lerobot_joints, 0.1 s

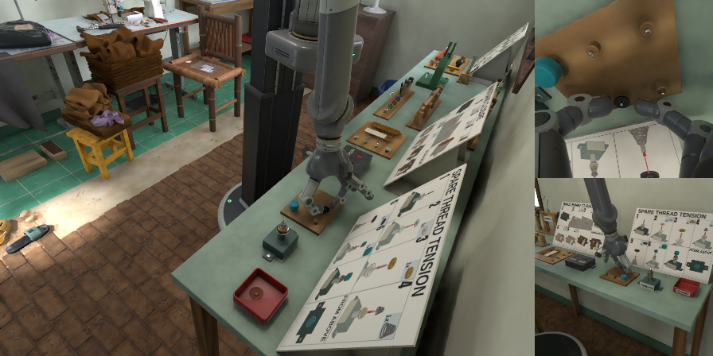R joints 42 47 7 123 -42 -4 -76, 479 -251 25, 27 -3 -96, 12 99 0, 24, tips 0 -25 158, 30 125 157, 0 22 160, -30 125 157. Torso joints 866. Camera 825 -748 603, -59 48 -65, 58 81 8
{"j1.pos": 41.9, "j2.pos": 46.6, "j3.pos": 7.4, "j4.pos": 122.7, "j5.pos": -41.7, "j6.pos": -4.3, "j7.pos": -76.4, "grip.pos": 16, "thumb_x.pos": 0.0, "thumb_y.pos": -24.9, "thumb_z.pos": 158.4, "index_x.pos": 30.3, "index_y.pos": 124.6, "index_z.pos": 157.1, "middle_x.pos": 0.0, "middle_y.pos": 22.3, "middle_z.pos": 160.5, "ring_x.pos": -30.3, "ring_y.pos": 124.8, "ring_z.pos": 156.7, "t1.pos": 865.5}

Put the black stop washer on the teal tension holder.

{"j1.pos": 41.8, "j2.pos": 46.6, "j3.pos": 7.3, "j4.pos": 122.8, "j5.pos": -41.7, "j6.pos": -4.3, "j7.pos": -76.4, "grip.pos": 10, "thumb_x.pos": 0.0, "thumb_y.pos": -19.9, "thumb_z.pos": 158.4, "index_x.pos": 30.3, "index_y.pos": 125.4, "index_z.pos": 156.7, "middle_x.pos": 0.0, "middle_y.pos": 17.3, "middle_z.pos": 160.5, "ring_x.pos": -30.3, "ring_y.pos": 124.9, "ring_z.pos": 157.3, "t1.pos": 865.5}
